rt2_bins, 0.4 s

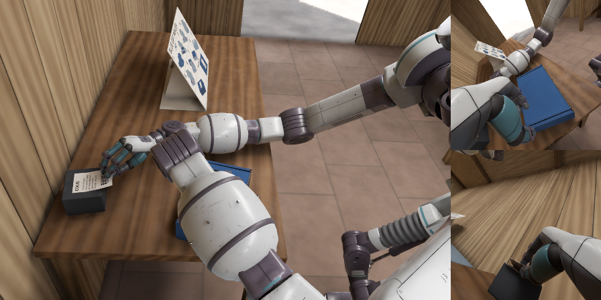R 986 6 873, 60 64 -47, 32 35 88, 0, tips 22 49 153, 30 66 155, 6 64 153. L 712 145 953, 1 14 -99, 1 99 14, 44, tips 22 -26 153, 30 -90 155, 6 -90 154. Base. Camera 633 734 1673, 1 -74 -67, -99 -8 7

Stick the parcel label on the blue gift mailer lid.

0 128 128 156 128 128 128 255 129 134 124 128 122 125 128 125 127 128 128 128 128 128 128 162 128 128 128 128 128 128 128 128 128 128 128 128
